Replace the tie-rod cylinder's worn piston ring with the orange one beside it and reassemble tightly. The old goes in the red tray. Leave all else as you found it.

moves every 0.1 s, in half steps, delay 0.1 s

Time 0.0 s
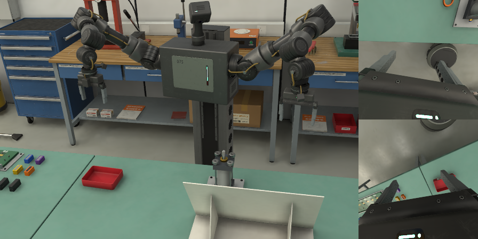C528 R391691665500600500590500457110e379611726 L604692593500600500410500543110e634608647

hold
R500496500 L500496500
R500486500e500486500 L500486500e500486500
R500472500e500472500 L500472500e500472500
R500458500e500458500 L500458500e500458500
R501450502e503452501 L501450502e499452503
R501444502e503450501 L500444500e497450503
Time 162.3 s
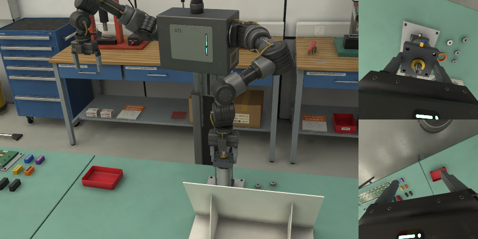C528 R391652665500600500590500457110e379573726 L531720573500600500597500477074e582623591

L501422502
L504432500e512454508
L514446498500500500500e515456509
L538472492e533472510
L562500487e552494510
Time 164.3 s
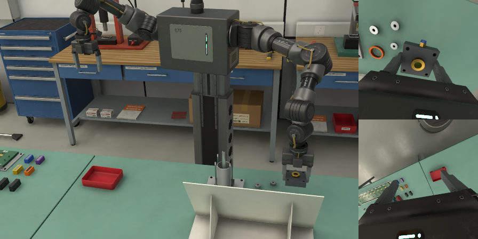C528 R391652665500600500590500457110e379573726 L600739559500600500597500476074e621634604

L528572495
L508552499
L500530500
L498512501
L499506503
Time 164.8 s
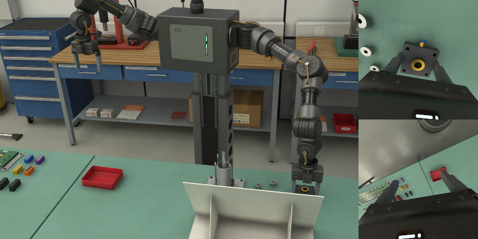C528 R391652665500600500590500457110e379573726 L607755557500600500597500476074e618644603

hold
hold
hold
L498500501500500500510
hold
hold
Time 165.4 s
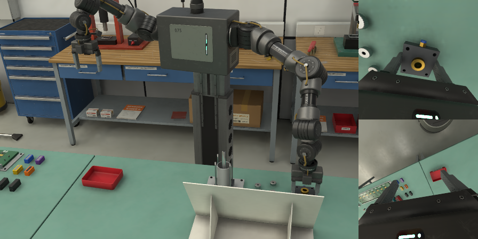C528 R391652665500600500590500457110e379573726 L607756557500600500597500476074e617645603

L500500500
L500498500
L500486500
L500470500
L498448501500496500500
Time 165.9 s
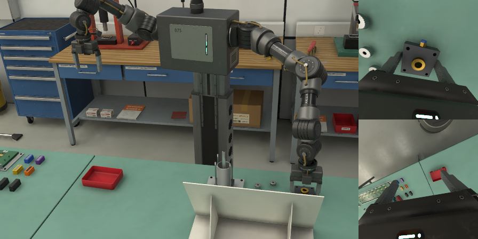C528 R391652665500600500590500457110e379573726 L607756557500600500597500476084e617645603

L494434502500488500460
L472426505500474500460
L448424511500464500460
L422430516500458500460
L408438519500456500471
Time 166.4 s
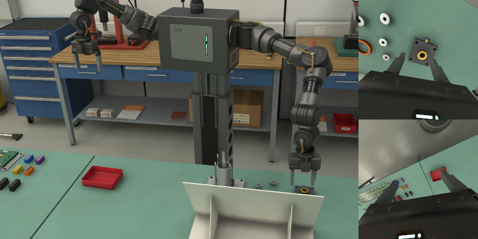C528 R391652665500600500590500457110e379573726 L604742558500600500599500487066e622636605

L400444521502456499500
L400446521503456501500
L400446521501456502500
L398446522500456500500
Re500500500 L396444522500456500500e447466473
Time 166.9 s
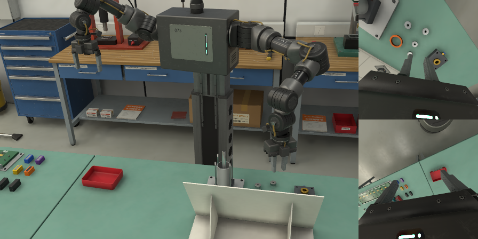C528 R391652665500600500590500457110e379573726 L579726563500600500596500528029e618631602

L398446522502456499500e435452471
L400446521502456499500e434448474
L398446522503456501500e432448477
L399444523501456502500e424448480
L400446521500456500500e421446484
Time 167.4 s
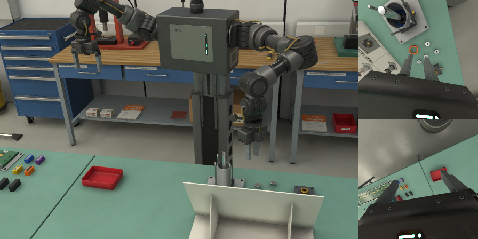C528 R391652665500600500590500457110e379573726 L555712568500600500580500560029e603621596

L406454520500456500500e425460486
L416468518500456500500e431468490
L436492514500456500500e445482493
L458516509500458500500e458500494
L480540504501472502500
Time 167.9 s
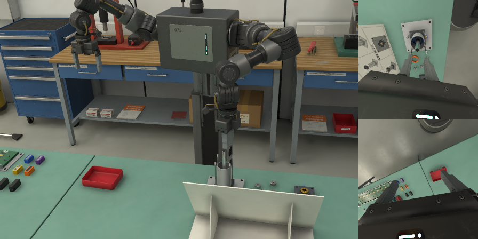C528 R390652665500600500590500457110e379573726 L533703572500600499553500585029e586612593

L494552501501486502500
L500546500
L500530500
L500516500
hold
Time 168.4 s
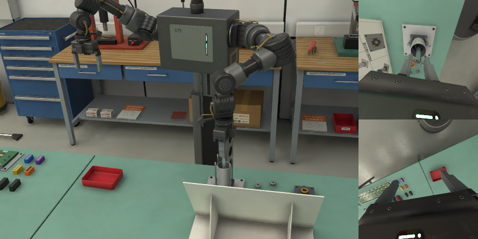C528 R391652665500600500590500457110e379573726 L531713573500600500541500591029e583618592

hold
L500500500
L500502500500500500470
hold
hold
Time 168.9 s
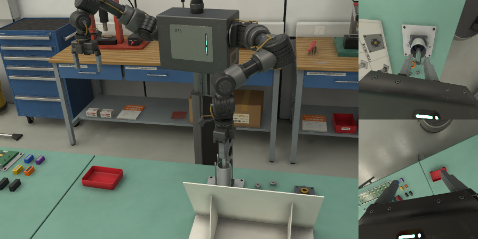C528 R391652665500600500590500457110e379573726 L531714573500600500541500591029e583618592

hold
hold
hold
L500498500
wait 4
L500496500
hold
hold
R514510496493468499460 L501482502
